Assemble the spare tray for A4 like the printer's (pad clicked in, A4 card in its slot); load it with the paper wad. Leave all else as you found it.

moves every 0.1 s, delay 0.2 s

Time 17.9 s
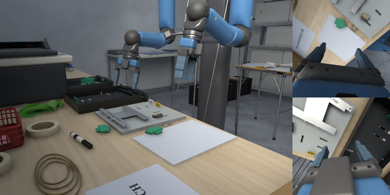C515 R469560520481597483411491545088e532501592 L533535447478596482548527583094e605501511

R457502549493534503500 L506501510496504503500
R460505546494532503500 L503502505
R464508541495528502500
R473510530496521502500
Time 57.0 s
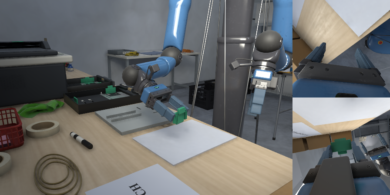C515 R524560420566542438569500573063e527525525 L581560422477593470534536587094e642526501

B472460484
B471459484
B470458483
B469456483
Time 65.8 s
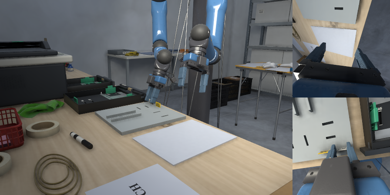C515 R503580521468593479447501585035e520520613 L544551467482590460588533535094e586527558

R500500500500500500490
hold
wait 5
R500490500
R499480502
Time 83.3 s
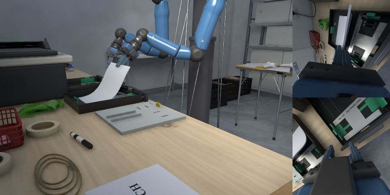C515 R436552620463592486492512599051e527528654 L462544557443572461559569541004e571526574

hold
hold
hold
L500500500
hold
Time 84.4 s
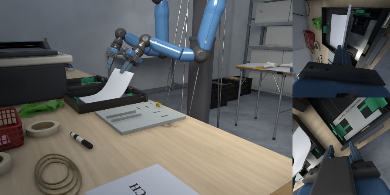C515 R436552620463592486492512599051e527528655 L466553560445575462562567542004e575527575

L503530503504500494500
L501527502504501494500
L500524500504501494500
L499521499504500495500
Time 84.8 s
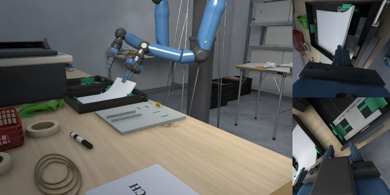C515 R436552620463592486492512599051e527528655 L467566562452581467567558546004e575527574

L498518498503500496500
L497515498502500496500
L498509499
L500502500501500499500
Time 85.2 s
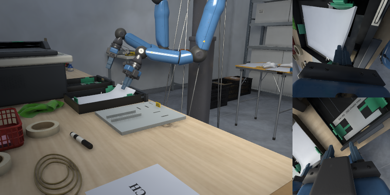C515 R436552620463592486492512599051e527528655 L467576561458586471571551548004e571526574

hold
hold
L499499500501500500518
L498499499
L497498498500500499500
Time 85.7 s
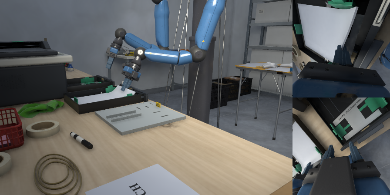C515 R436552620463592486492512599051e527528655 L466576561458586472572550548004e571526574

L496498497
L497498498
L499499499
L502494501
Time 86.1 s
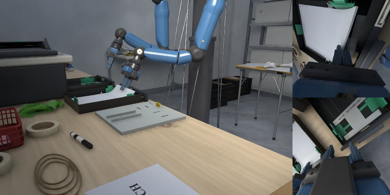C515 R436552620463592486492512599051e527528655 L465575561459587472572550548021e569525574

L505489503
L507487504
L507486505
L508482506
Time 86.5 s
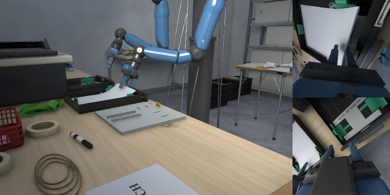C515 R436552620463592486492512599051e527528654 L467572561459587472572550549023e571526574

L510478507500500500540
L513471509500500500540
L516463510500500500540
L518456512500500500540
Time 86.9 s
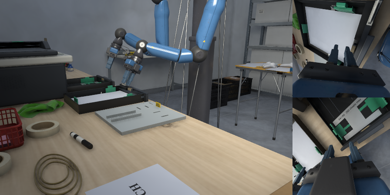C515 R436552620463592486492512599051e527528654 L470565564459587472572550549022e573526574

L518454512500500500540
L515462510500500500540
L510474507500500499533
L505487503
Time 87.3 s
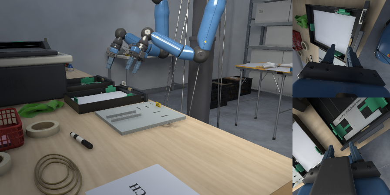C515 R436552620463592486492512599051e527528654 L478545569458586472572550548054e575527575

L501496501
hold
hold
hold
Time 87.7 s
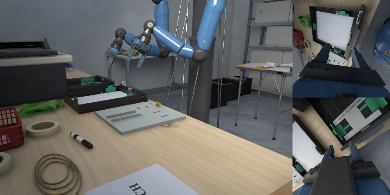C515 R436552620463592486492512599051e527528654 L480540571459587472572550548080e574526576

hold
hold
hold
hold
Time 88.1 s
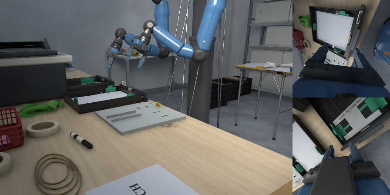C515 R436552620463592486492512599051e527528655 L480540571459587472572550548080e574526576

L500499500
hold
hold
hold
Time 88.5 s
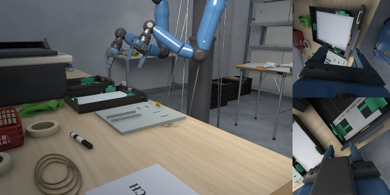C515 R436552620463592486492512599051e527528655 L480540571459587472572550548080e574526576

done
